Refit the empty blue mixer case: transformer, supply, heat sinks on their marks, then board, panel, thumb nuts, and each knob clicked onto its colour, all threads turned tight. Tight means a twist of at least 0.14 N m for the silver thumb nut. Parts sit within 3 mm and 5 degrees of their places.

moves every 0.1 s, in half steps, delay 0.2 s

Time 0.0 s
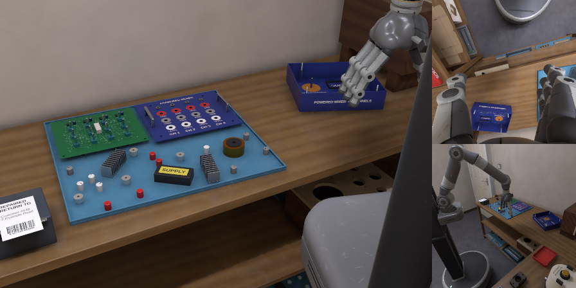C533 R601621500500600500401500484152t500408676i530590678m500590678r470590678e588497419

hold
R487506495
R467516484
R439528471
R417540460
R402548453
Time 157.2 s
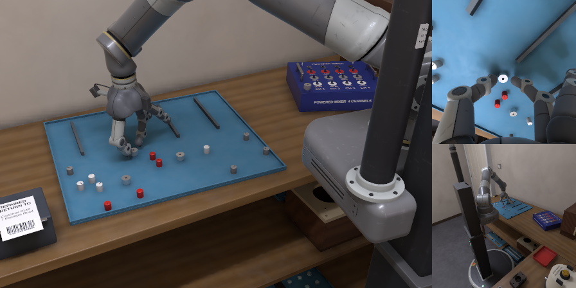C533 R452675525502600504544496590026t500474676i530623659m500523678r470623658e512546471

Rt500499500
Rt500503501m500498501
Rt500504500
Rt500505500m500496500
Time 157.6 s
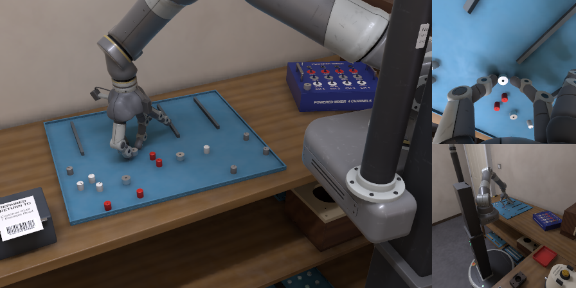C533 R452676525502600504544496590025t500475676i530624658m500523677r470625657e511547472

Rt500505500m500495500
Rt500501500m500499500
Rt500503499i500501499m500493498r500499501
Rt500508497i500497503m500487495r500495504
Rt500511495i500493506m500482492r500491508
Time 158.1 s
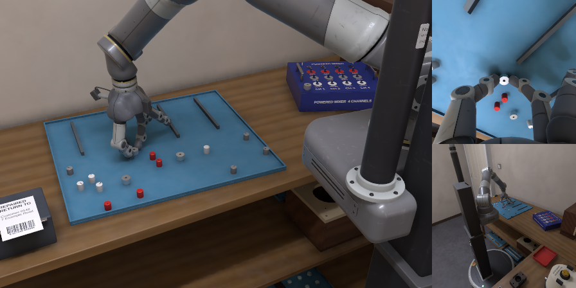C533 R452676525502600504544496590018t500479676i530623658m500520679r470625657e511547472

Ri500491508m500484493
Rt500512496i500491507m500483494r500492506
Ri500493505r500492506
Ri500493505r500492506
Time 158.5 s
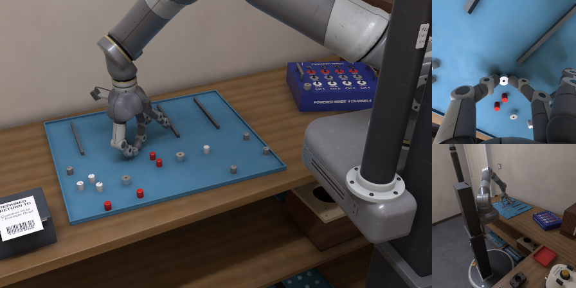C533 R452676525502600504544496590015t500480675i530617664m500518677r470618663e511547472

Rm500482493r500492505
R503496501i500496502r500496502
R512478504500496500500
R526460509500492500500i500499501r500496502
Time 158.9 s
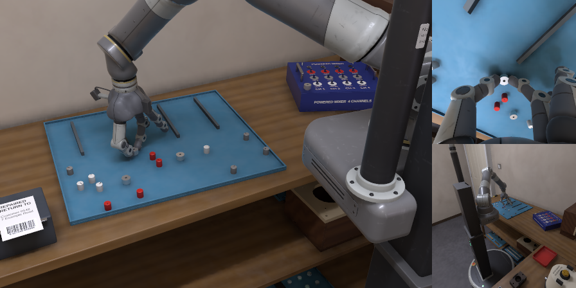C533 R452676525502600504544496590015t500480676i530608670m500518678r470608670e511547472

R560462524500484500500i500495503r500494503e531452506
R595476537500474500500i500496502r500493504
R615482545500468500500i500502499r500495503
R621482546499466498500r500496502
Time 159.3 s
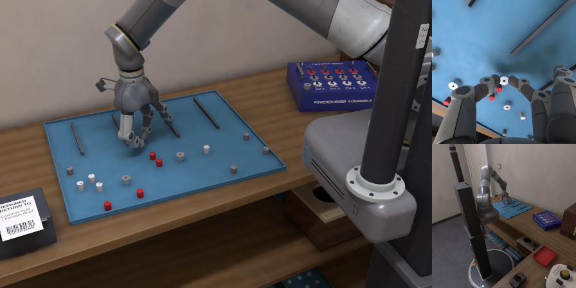C533 R459670528501600504538496593015t500480676i530606672m500518678r470603673e515540472

R621484546499466498500
R621484546499466498500
R621482546501468497500
R621482546502468499500r500498500
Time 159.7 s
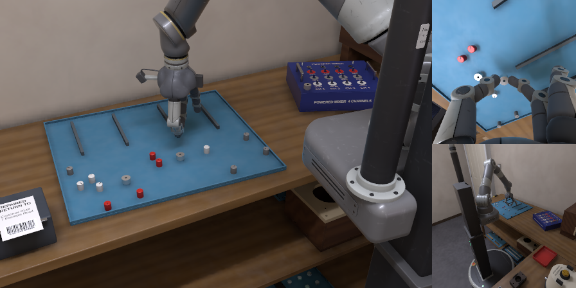C533 R485666538500600505512496599015t500480676i530605672m500518678r470597676e529527481

R621484546500466500500
R622484547499466498500
R622484547499466498500
R618484545499466498500
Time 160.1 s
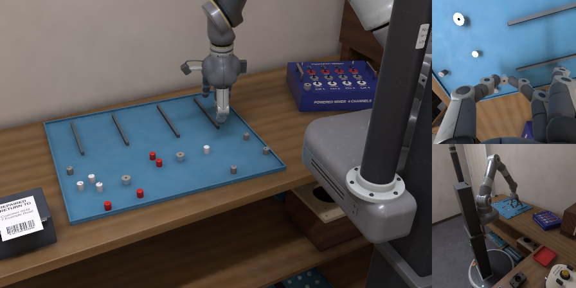C533 R512662548499600505486495599015t500480676i530606672m500518678r470595676e546517490

R621482546499468498500
R622482547499468498500
R621484546499466498500
R621484546500466500500
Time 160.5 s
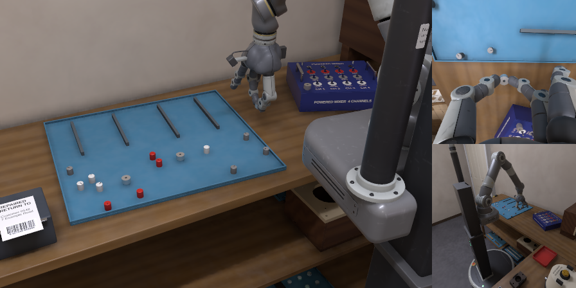C533 R539659558498600504461495592015t500480676i530606672m500518678r470595676e563513497

R619484547500466500500
R619484547500466500500
R621484546500466500500
R621484546502468499500
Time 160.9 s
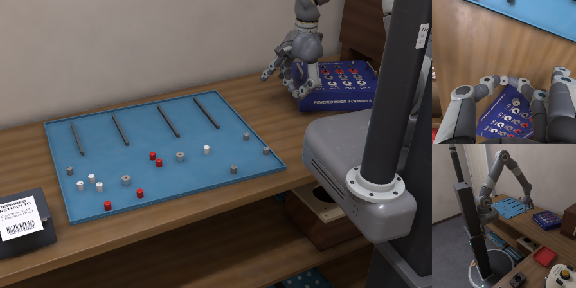C533 R566655569497600503438495578015t500480676i530606672m500518678r470595676e580511503

R622482547502466499500
R622484547499466498500
R619484547499466498500e555520523
R618484545502466499500e555522520
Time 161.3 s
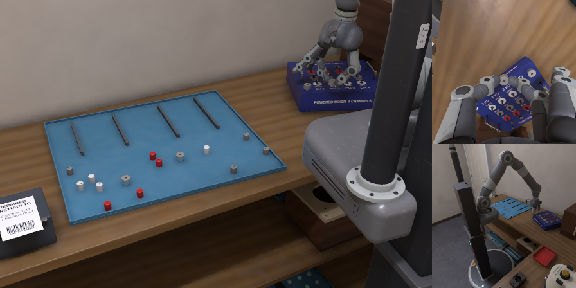C533 R593651579496600503420495560015t500480676i530606672m500518678r470595676e595512507

R609486542502470499500e555524520
R595490537500474500500e548524521
R563502525500482500500
R532512512502492499500
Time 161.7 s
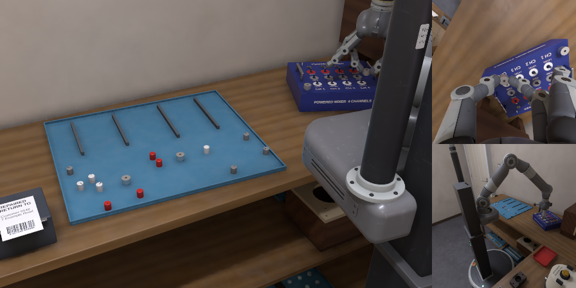C533 R619648589496600502407496538015t500480676i530606672m500518678r470595676e608517512

R511512505502496499500
R504506502
hold
hold
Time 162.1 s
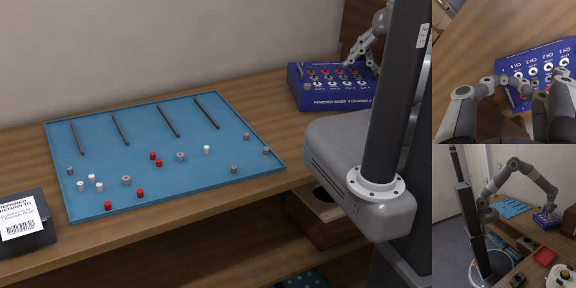C533 R629649592495600501404495529015t500480676i530606672m500518678r470595676e613521515

hold
hold
hold
hold
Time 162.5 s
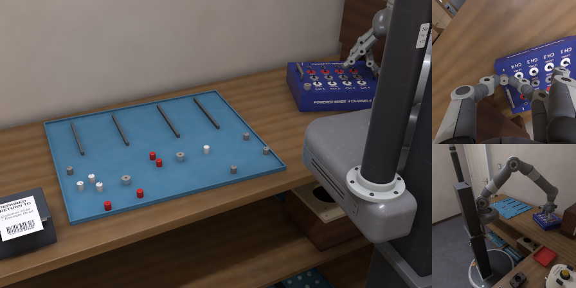C533 R629650592496600502404495529015t500480676i530606672m500518678r470595676e613521515

hold
R498520501
R498538501500498500500
R497540499
R500528500
R501522497500500500500
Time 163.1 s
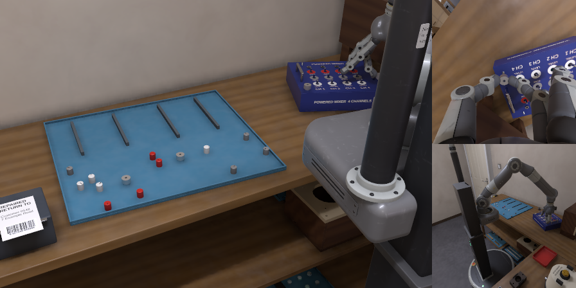C533 R629655593496600501404495528015t500480676i530606672m500518678r470595676e614523517

R500520500
R500514500
R500504500
hold
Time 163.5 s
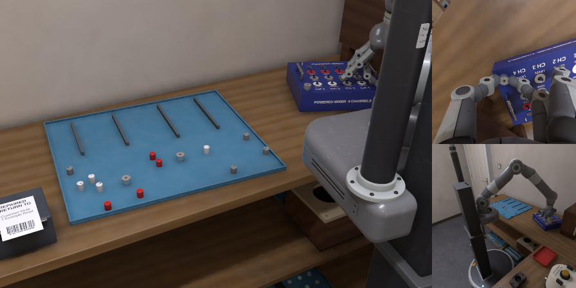C533 R629660592496600501404495528015t500480676i530606672m500518678r470595676e614526519

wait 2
Rt500508497i500501499m500486495
Rt500503499i500501500m500495498
R500500500t500499500i500501500m500501500
Rt500498500m500502500
R500500500t500497500m500503500
Rt500497500
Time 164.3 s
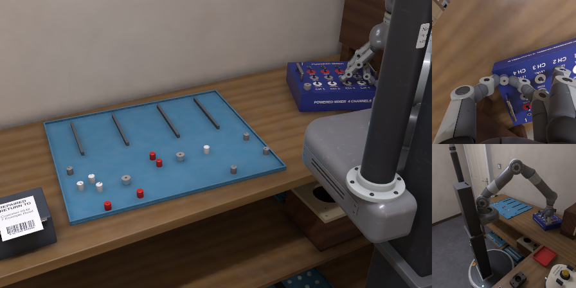C533 R629660592496600501404495528018t500479676i530607671m500520678r470595676e615526519

Ri500502499m500502500r500502499
Rt500498500i500508494r500514493
Ri500507495r500520489
Ri500513490
R500496500500494500500i500511491r500515490
R500482500500462500500i500510492r500511491
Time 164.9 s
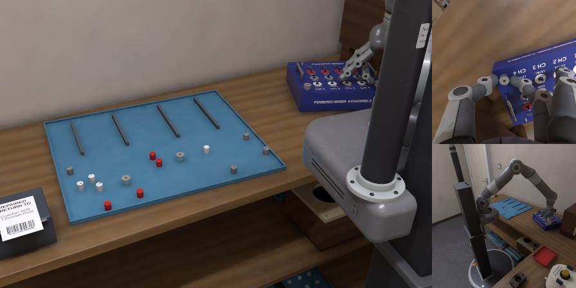C533 R629660592496600501404495528024t500475676i530611668m500523678r470607670e615526519

R501472502500426500500t500504500i500507494m500495500r500508493
R501480502500412500500t500505500
R501494502500412500500t500505500m500495500
R498500501500412500500t500505500i500501499m500495500
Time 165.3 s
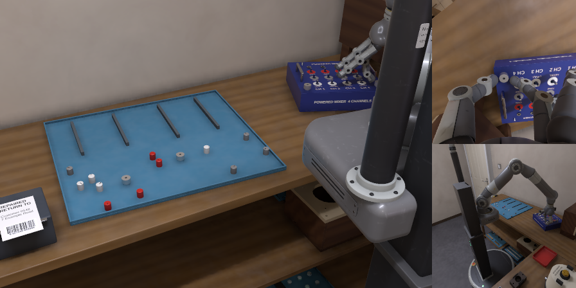C533 R629657593496600500400496499023t500476676i530624658m500522678r470620661e617525518

R498500501500416500500t500502499i500501499m500496499
R498500501500450500500t500506498i500499501m500491497r500502498
R500500500500484500500t500502500i500502498m500497499r500505496
Rt500505498i500499500m500493497r500503498
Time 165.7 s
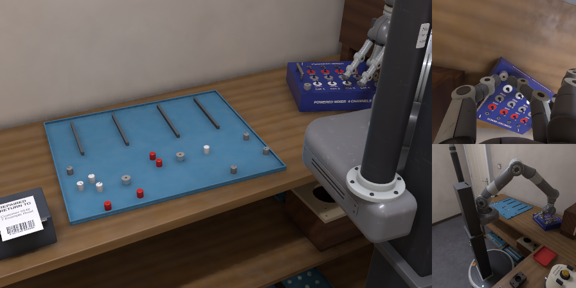C533 R629656593497600497423496436011t500481676i530623659m500516678r470620661e623526517

Rt500500501i500502498m500503502r500506495
R500502500t500499501i500505496m500504502
R500510500i500503497
R500516500500508500500i500503497
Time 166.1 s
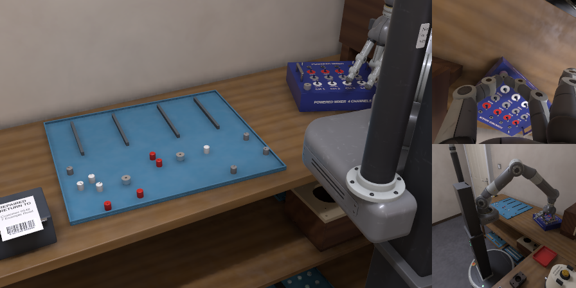C533 R629656593497600497428496431002t500485674i530619662m500510676r470622659e623526517

R500512500500548500500
R500508500500588500500
R500508500499606498500i500501499
R502508499499610498500
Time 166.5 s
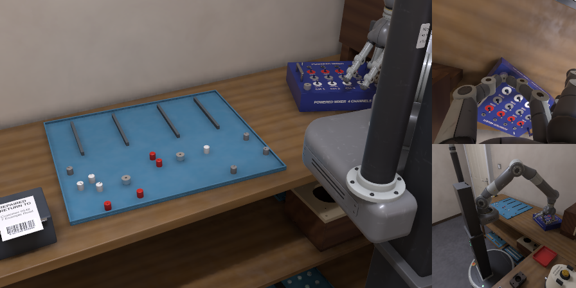C533 R629657593496600498418496443007t500484676i530624658m500514677r470624658e622527518

R502508499500610500500e458494507
R502508499500610500500
R499508498499610498500m500501502
R499506498499610498500
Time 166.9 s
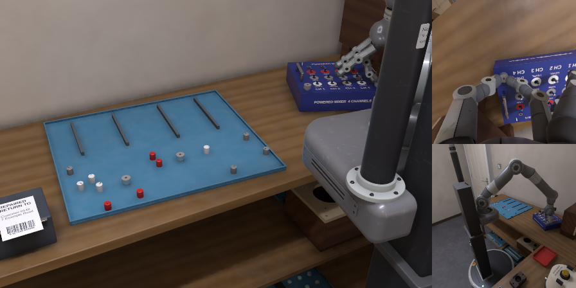C533 R629657593495600501403495522007t500483676i530624657m500514677r470624658e615525518

R502500499500552500500m500502502
R502492499500462500500
R503490501500406500500
R501492502500392500500
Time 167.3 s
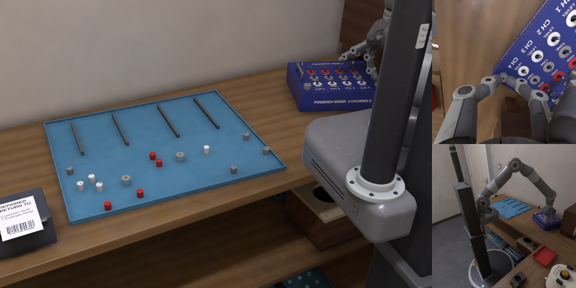C533 R629657593497600503437496577007t500483676i530624657m500514678r470624658e607524519

R500498500500390500500m500500499
R501500502500390500500m500499499
R501504502500392500500
R498512501500390500500
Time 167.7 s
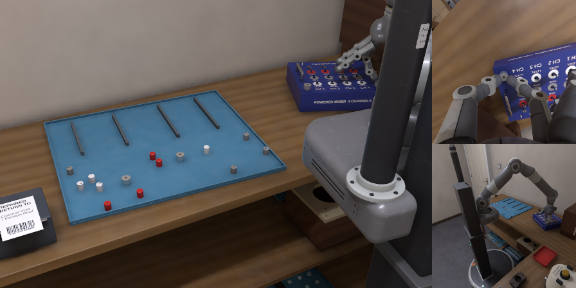C533 R629656592496600500401496510009t500483676i530624657m500515679r470624658e616524517

R498514501500422500500
R500510500500510500500
R502508499500582500500
R499506498500608500500e463492506
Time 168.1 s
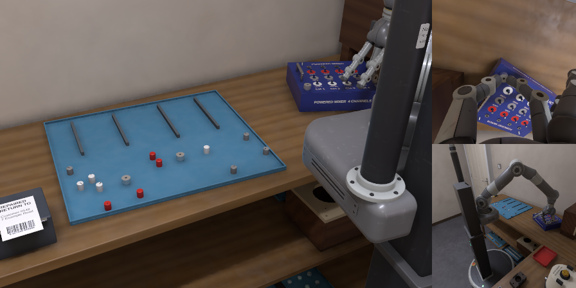C533 R629658593497600497420496440008t500483676i530624657m500515678r470624658e623527518

R500506500500614500500
R499506498500614500500
R501506497500612500500
R501504497500612500500
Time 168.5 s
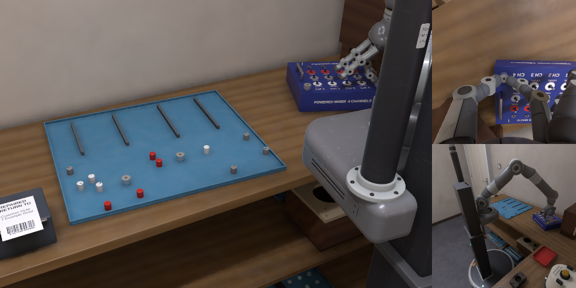C533 R629658593496600500400496507009t500483676i530624657m500515678r470624658e616526519

R499502498500602500500
R500496500500528500500
R501488502500442500500
R503488501500400500500t500501500
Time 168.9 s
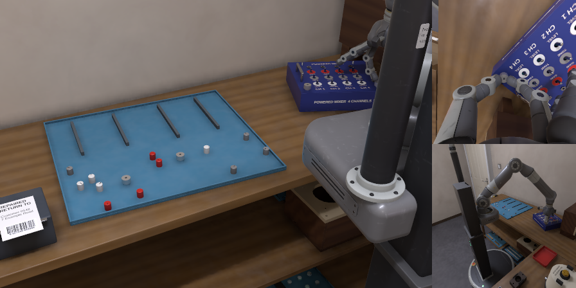C533 R629658592497600503436495577009t500483676i530624657m500515678r470624658e608524519

R502494499500390500500
R499500503500392500500
R499500503500392500500
R500506500500390500500e526510502
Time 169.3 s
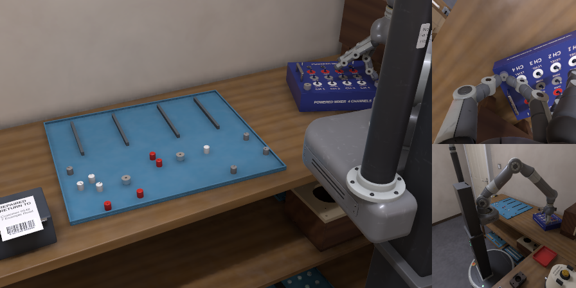C533 R629656592496600501403496525008t500483676i530624657m500514678r470624658e615524517

R500512500500390500500
R498514501500446500500
R501510502500538500500
R500508500500596500500t500499500
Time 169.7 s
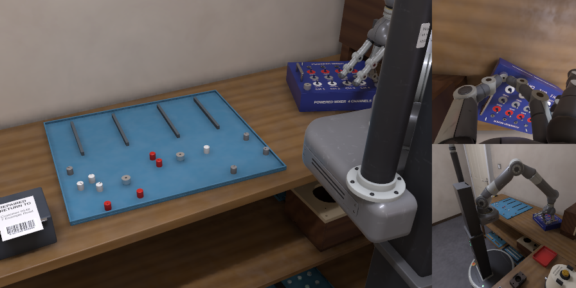C533 R629657593497600497418496444007t500484676i530624657m500514678r470624658e621527518

R499508498500610500500
R499506498500612500500
R499506498500612500500t500499501
R499506498500612500500
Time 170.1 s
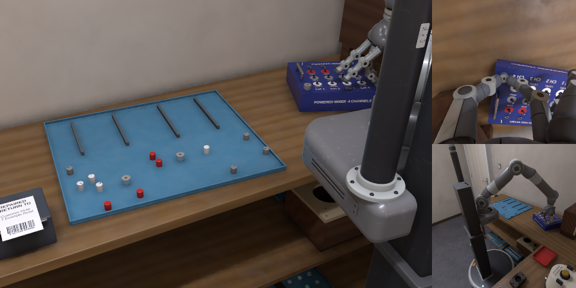C533 R629658593496600499400496491008t500484675i530624657m500515678r470624658e618526518

R502504499500612500500t500499501
R502502499500584500500
R500494500500500500500
R500488500500426500500
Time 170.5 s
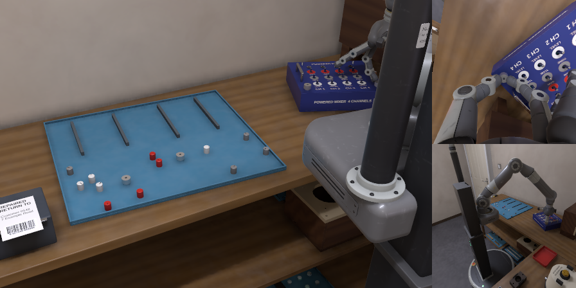C533 R629658592496600503428495569008t500484676i530624657m500515678r470624658e609524519

R503490501500396500500
R501496502500392500500e531506496
R499500503500392500500
R498500501500392500500
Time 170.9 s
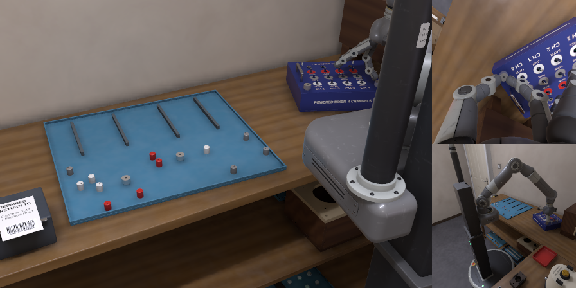C533 R629656592496600501408496539008t500483676i530624657m500514678r470624658e613524518

R500506500500390500500
R501514502500398500500
R499516503500472500500
R500508500500560500500
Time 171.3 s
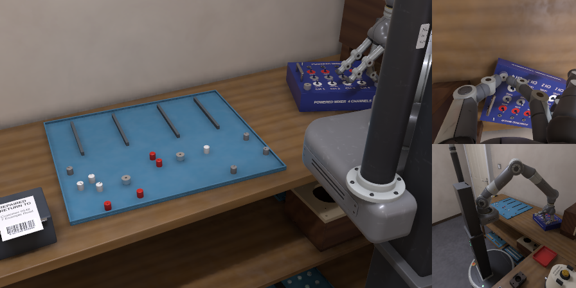C533 R629656593496600498410496457008t500483676i530624657m500514678r470624658e620526517

R499508498500604500500t500501499
R499508498500612500500
R499508498500612500500
R500508500500612500500
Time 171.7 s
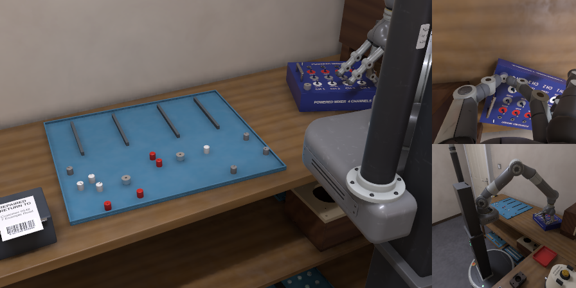C533 R629658593496600499403496477008t500483676i530624657m500514677r470624658e619526518

R501506497500614500500
R501504497499614498500t500503499i500499501m500497499e447496507
R500500500499562498500t500505498i500495505m500494498r500498502
R500492500500470500500i500493506r500496504
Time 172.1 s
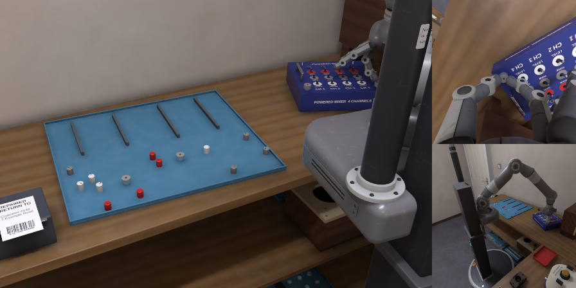C533 R629658592496600503418495558008t500483676i530624657m500514677r470624658e611524519

R503488501500412500500i500493506m500494498r500495504
R504492499500394500500t500503499i500495504r500495504
R498498501500390500500t500497502i500506494m500505503r500505495
R499500503500392500500m500506503
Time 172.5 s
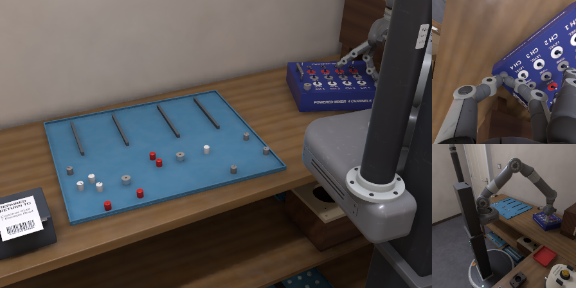C533 R629656592496600502415496553000t500486674i530618662m500509676r470620661e611524518

R501502502500392500500i500507494m500505502
R500510500500388500500
R499514503500416500500t500499500
R500512500500504500500
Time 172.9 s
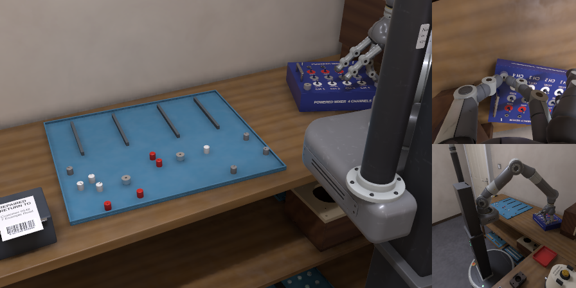C533 R629656593496600498404496471006t500484676i530624657m500514678r470624657e619526517

R501508497500584500500e473496506
R499508498500614500500t500499500e461492507
R500508500500618500500e461494507
R502508499500616500500e460494505
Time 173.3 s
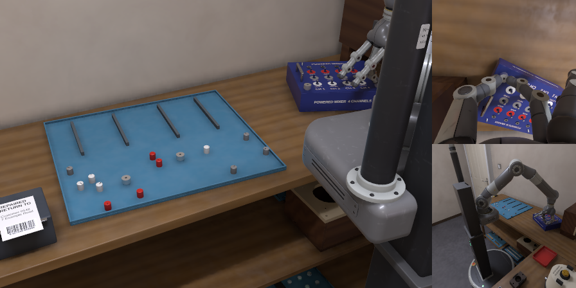C533 R629658593496600498406496465008t500484676i530625657m500514678r470625657e620526518

R501508497500612500500
R501506497500612500500
R501506497500604500500
R500506500500566500500
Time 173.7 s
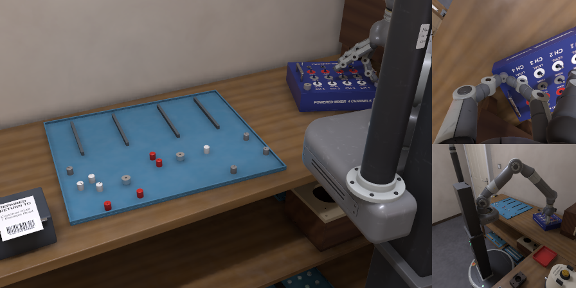C533 R629658593496600502413495549008t500483676i530625657m500514677r470625656e611525519

R500506500499524498500m500500501
hold
hold
R502498499500454500500m500501502
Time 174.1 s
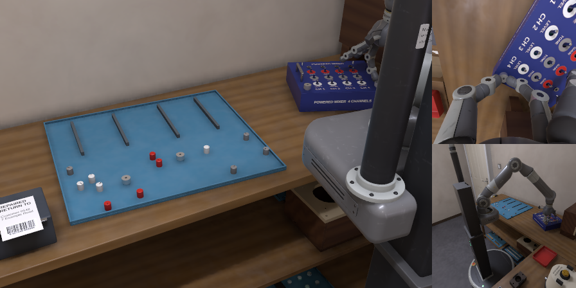C533 R629658593497600504446495584008t500483676i530625657m500514678r470625656e606524519

R502492499500408500500t500500501
R503492501500394500500
R501494502500392500500m500500499
R499498503500392500500t500501500m500499499
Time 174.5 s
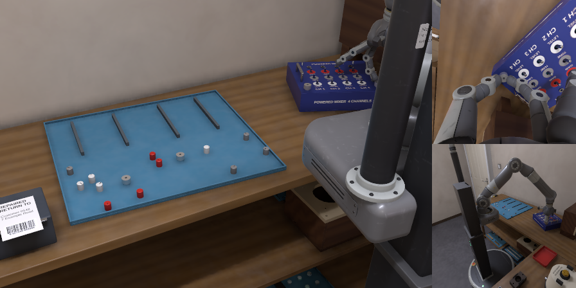C533 R629657592497600503421496561009t500483676i530625657m500515679r470625656e610524518

R501500502500392500500
R501508502500390500500
R498514501500390500500
R498514501500458500500e506510508
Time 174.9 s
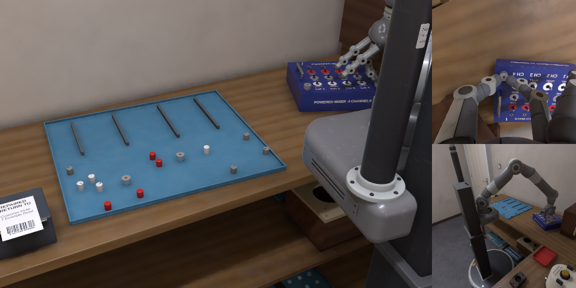C533 R629656593496600499402496481008t500483676i530625657m500515679r470625656e618525517

R502512499500552500500t500500499
R501512497500604500500
R501510497498618501500
R501510497498616501500
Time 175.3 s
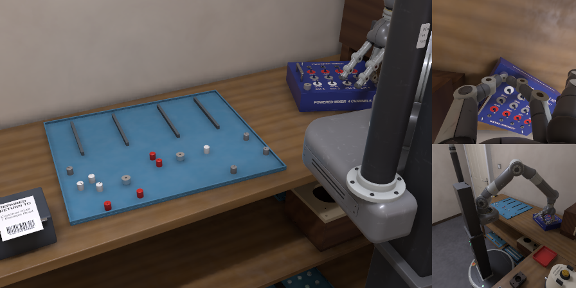C533 R629658593496600498411496455008t500483676i530625657m500514678r470625656e620527518

R501510497499614498500m500501501
R501510497499612498500
R501508497500612500500t500501500
R501502497500562500500
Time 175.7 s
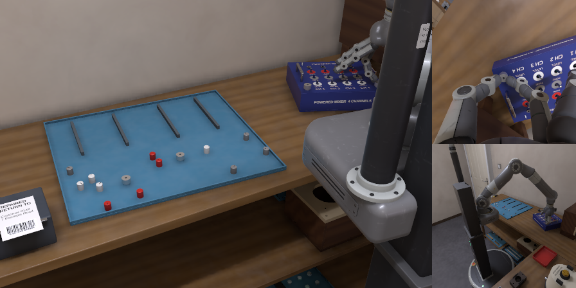C533 R629658593496600502408495539008t500483676i530625657m500514677r470625656e613525519

R501494497499472498500
R502492499499412498500t500501500m500501501
R503492501500394500500
R500496500498392501500e533508499
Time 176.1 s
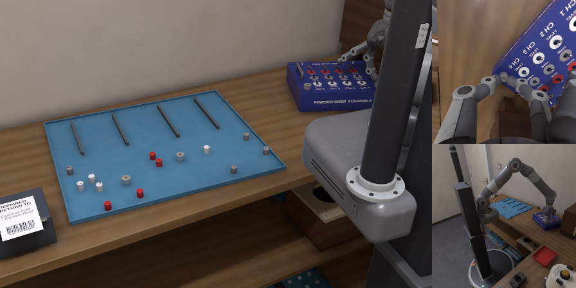C533 R629657592497600503427496568009t500483676i530625657m500515678r470625656e609524519

R499500503500392500500m500499499
R499504503500390500500
R500510500500388500500
R499514503500416500500
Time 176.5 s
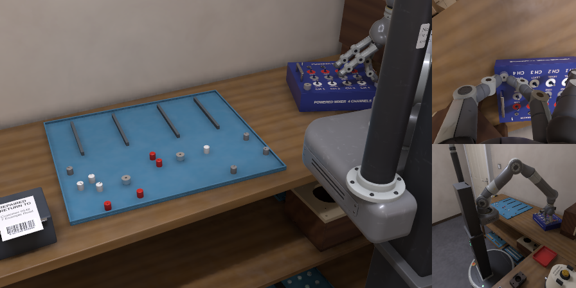C533 R629656593496600500400496492008t500484676i530625657m500515679r470625656e617525518

R498512501500504500500
R500512500500582500500m500500501
R500510500500614500500t500499500
R501510497500618500500
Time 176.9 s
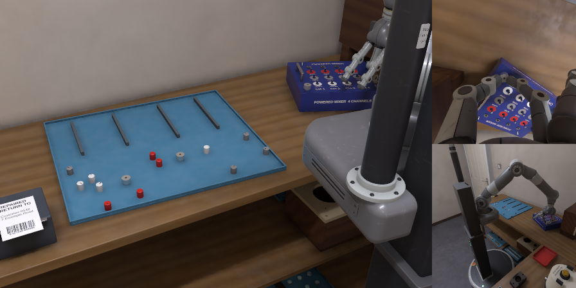C533 R629658593497600498415496447008t500484676i530625657m500515677r470625656e621527518

R501510497500614500500
R502510499500612500500m500501502e454498510
R502510499500612500500
R501506497499598498500
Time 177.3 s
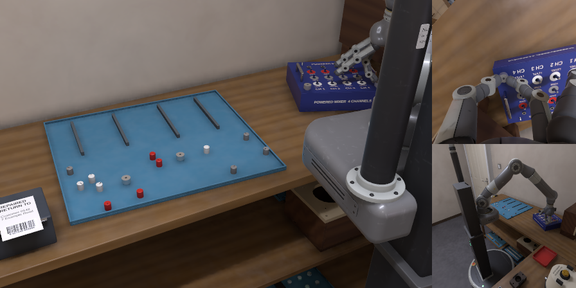C533 R629658593496600501404496529008t500483676i530625657m500514677r470625656e614525518

R502500499499520498500t500501501
R503492501500436500500
R503492501500398500500m500502501
R500496500500392500500m500501500
